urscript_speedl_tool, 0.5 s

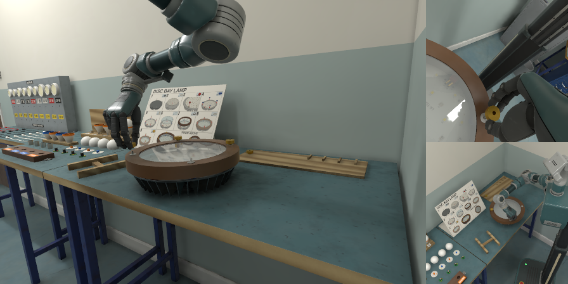R -228 129 650, 1 100 0, -30 0 -95, 18, tips 15 28 124, 25 61 126, 7 61 125, -10 42 56, -22 42 51. Base. Camera 249, -1 21 98, 100 5 0

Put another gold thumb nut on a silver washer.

speedl(in_tool([0.000, -0.003, 0.023, 0.00, 0.02, 0.00]), a=5)
rq_move(246)
set_thumb([0.000, -0.002, 0.001])
set_index([0.000, 0.000, 0.000])
set_middle([0.000, 0.000, 0.000])
set_ring([0.000, 0.000, 0.000])
set_little([0.000, 0.000, 0.000])
set_base([0.000, 0.000, 0.000])
